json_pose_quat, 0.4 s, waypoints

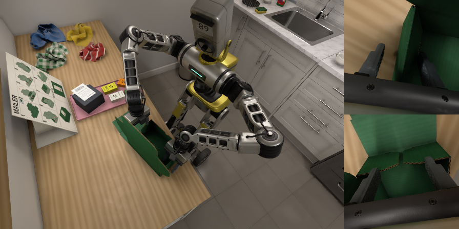R 467 -9 82, 0 7 -100, -100 -6 -1, 75. L 473 219 36, 47 2 -88, 6 -100 1, 56. Base. Camera 700 410 864, -43 -39 -81, -75 66 7
{"right": {"position": [0.467, -0.009, 0.082], "rotation": [0.029, -0.728, 0.685, 0.024], "gripper": 0.075}, "left": {"position": [0.473, 0.219, 0.036], "rotation": [0.003, -0.970, -0.028, -0.240], "gripper": 0.056}, "base": [0.000, 0.000, 0.000]}

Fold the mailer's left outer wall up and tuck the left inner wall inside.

{"right": {"position": [0.467, -0.010, 0.074], "rotation": [0.024, -0.728, 0.685, 0.025], "gripper": 0.076}, "left": {"position": [0.475, 0.219, 0.034], "rotation": [0.007, -0.970, -0.028, -0.241], "gripper": 0.022}}
